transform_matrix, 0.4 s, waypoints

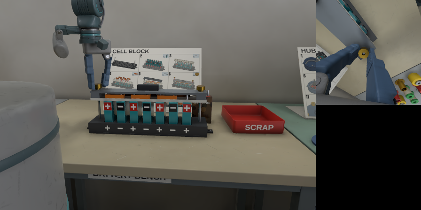R 480 -158 951, -1 0 -100, -34 94 0, 24. Base. Camera -311 -275 1079, 96 -11 -25, -12 -99 -1
matrix: -0.940 -0.342 -0.008 0.480 -0.342 0.940 0.002 -0.158 0.007 0.005 -1.000 0.951; gripper: 0.024
base: 0.000 0.000 0.000

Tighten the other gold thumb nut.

matrix: -0.823 0.568 -0.004 0.490 0.568 0.823 0.009 -0.159 0.008 0.005 -1.000 0.951; gripper: 0.000
